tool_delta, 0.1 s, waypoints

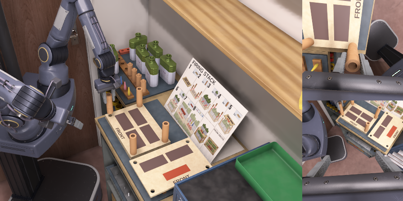R -275 860 847, 21 84 50, 93 0 -38, 110. L -183 1156 1280, 0 100 -1, -89 0 -46, 30. Base. Camera 1300, 1 67 74, 100 -1 0

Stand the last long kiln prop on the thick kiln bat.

R500500500500500500500 L498500515500501499495 B500500500
